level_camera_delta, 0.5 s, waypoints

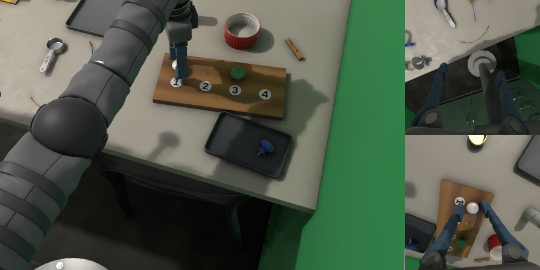R -54 668 552, 0 100 0, -28 0 96, 43. L -406 512 405, 0 100 0, 64 0 -77, 124. Camera 710, 0 88 48, 100 0 0

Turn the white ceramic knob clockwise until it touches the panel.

R501499501500359500500 L500500500
